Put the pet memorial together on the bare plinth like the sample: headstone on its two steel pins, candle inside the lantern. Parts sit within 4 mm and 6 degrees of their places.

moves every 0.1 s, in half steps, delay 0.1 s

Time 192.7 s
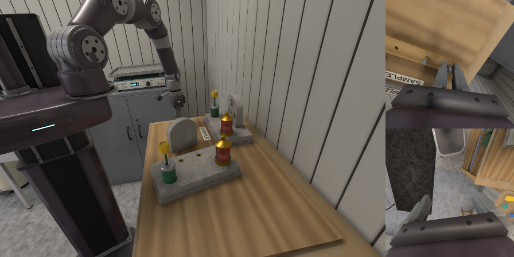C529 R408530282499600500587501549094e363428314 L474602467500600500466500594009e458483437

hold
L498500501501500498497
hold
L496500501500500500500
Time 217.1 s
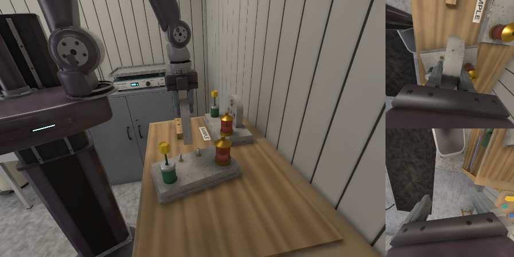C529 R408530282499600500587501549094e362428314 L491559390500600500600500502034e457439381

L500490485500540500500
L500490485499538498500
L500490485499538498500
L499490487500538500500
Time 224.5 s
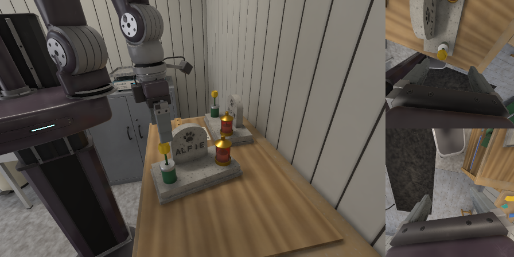C529 R408530282499600500587501549094e362428314 L478553350500600500538500408094e446434364

hold
hold
hold
hold
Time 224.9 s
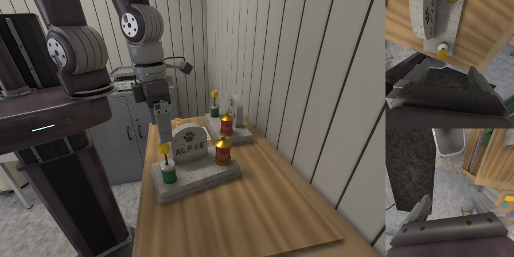C529 R408530282499600500587501549094e362428314 L478553350500600500538500408094e446434364

hold
hold
hold
hold
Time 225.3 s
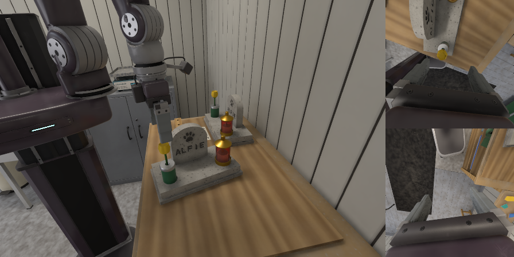C529 R408530282499600500587501549094e362428314 L478553350500600500538500408094e446434364

hold
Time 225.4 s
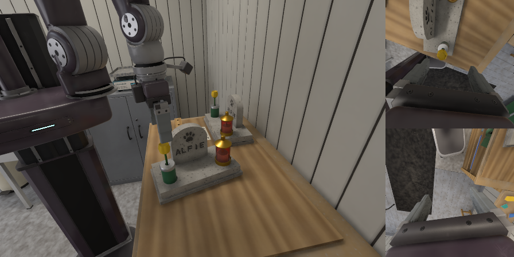C529 R408530282499600500587501549094e362428314 L478553350500600500538500408094e446434364

hold
hold
L496500501
done
